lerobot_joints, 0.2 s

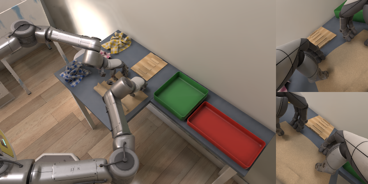R joints 58 47 -68 100 38 -59 66, 730 -140 22, 3 9 -100, 98 17 4, 36, tips 14 25 134, 24 76 135, 7 77 135, -12 77 131. L joints 81 33 -82 73 -123 50 -118, 737 -6 23, 3 -9 -100, -98 17 -4, 36, tips 14 -25 134, 25 -77 135, 6 -77 135, -11 -77 131. Torso joints 629. Base. Camera 336 -660 968, 35 44 -83, 72 -69 -7
{"right_j1.pos": 58.2, "right_j2.pos": 47.4, "right_j3.pos": -67.7, "right_j4.pos": 100.2, "right_j5.pos": 38.3, "right_j6.pos": -58.9, "right_j7.pos": 65.6, "right_grip.pos": 34, "right_thumb_x.pos": 14.3, "right_thumb_y.pos": 24.8, "right_thumb_z.pos": 133.9, "right_index_x.pos": 24.5, "right_index_y.pos": 76.4, "right_index_z.pos": 135.5, "right_middle_x.pos": 6.8, "right_middle_y.pos": 76.9, "right_middle_z.pos": 135.4, "right_ring_x.pos": -11.6, "right_ring_y.pos": 77.4, "right_ring_z.pos": 130.9, "left_j1.pos": 81.1, "left_j2.pos": 33.1, "left_j3.pos": -82.3, "left_j4.pos": 73.3, "left_j5.pos": -122.7, "left_j6.pos": 50.5, "left_j7.pos": -117.8, "left_grip.pos": 34, "left_thumb_x.pos": 14.4, "left_thumb_y.pos": -24.8, "left_thumb_z.pos": 133.7, "left_index_x.pos": 24.8, "left_index_y.pos": -76.6, "left_index_z.pos": 135.0, "left_middle_x.pos": 6.4, "left_middle_y.pos": -76.6, "left_middle_z.pos": 135.1, "left_ring_x.pos": -10.9, "left_ring_y.pos": -77.1, "left_ring_z.pos": 131.3, "t1.pos": 629.5, "forward.pos": 0.0, "left.pos": 0.0, "turn_left.pos": 0.0}

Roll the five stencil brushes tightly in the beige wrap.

{"right_j1.pos": 57.9, "right_j2.pos": 47.3, "right_j3.pos": -67.7, "right_j4.pos": 100.0, "right_j5.pos": 38.0, "right_j6.pos": -58.7, "right_j7.pos": 65.6, "right_grip.pos": 34, "right_thumb_x.pos": 14.3, "right_thumb_y.pos": 25.3, "right_thumb_z.pos": 134.0, "right_index_x.pos": 24.5, "right_index_y.pos": 76.4, "right_index_z.pos": 135.5, "right_middle_x.pos": 6.8, "right_middle_y.pos": 76.0, "right_middle_z.pos": 135.0, "right_ring_x.pos": -11.7, "right_ring_y.pos": 77.4, "right_ring_z.pos": 130.9, "left_j1.pos": 80.8, "left_j2.pos": 32.8, "left_j3.pos": -82.4, "left_j4.pos": 72.7, "left_j5.pos": -122.9, "left_j6.pos": 50.1, "left_j7.pos": -117.9, "left_grip.pos": 34, "left_thumb_x.pos": 14.3, "left_thumb_y.pos": -25.5, "left_thumb_z.pos": 133.9, "left_index_x.pos": 24.8, "left_index_y.pos": -76.6, "left_index_z.pos": 135.0, "left_middle_x.pos": 6.4, "left_middle_y.pos": -76.7, "left_middle_z.pos": 134.8, "left_ring_x.pos": -10.9, "left_ring_y.pos": -77.1, "left_ring_z.pos": 131.3, "t1.pos": 629.5, "forward.pos": 0.0, "left.pos": 0.0, "turn_left.pos": 0.0}
